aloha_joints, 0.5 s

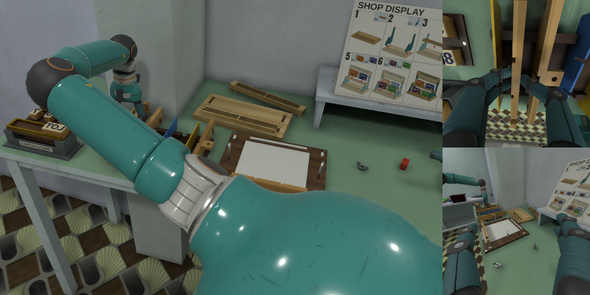R joints 36 46 19 124 108 -64 61, 456 -165 248, 35 93 -7, 94 -35 -1, 126, tips 0 -75 146, 12 74 147, -12 74 147. L joints 75 111 -70 84 -72 77 -89, 397 625 69, -1 4 -100, 15 -99 -4, 8, tips 0 13 145, 12 -13 146, -12 -13 146. Torso joints 420. Base. Camera -293 57 691, 72 29 -63, 40 -91 5
[1.307, 1.942, -1.214, 1.458, -1.254, 1.346, -1.555, 0.07, 0.000, 0.013, 0.145, 0.012, -0.013, 0.146, -0.012, -0.013, 0.146, 0.636, 0.799, 0.332, 2.160, 1.881, -1.112, 1.069, 1.00, 0.000, -0.075, 0.146, 0.012, 0.074, 0.147, -0.012, 0.074, 0.147, 0.420, 0.000, 0.000, 0.000]

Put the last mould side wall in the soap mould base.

[1.381, 1.960, -1.091, 1.446, -1.271, 1.539, -1.470, 0.00, 0.000, -0.003, 0.138, 0.012, -0.001, 0.141, -0.012, -0.001, 0.141, 0.635, 0.799, 0.332, 2.159, 1.881, -1.112, 1.068, 1.00, 0.000, -0.075, 0.146, 0.012, 0.074, 0.147, -0.012, 0.074, 0.147, 0.420, 0.000, 0.000, 0.000]
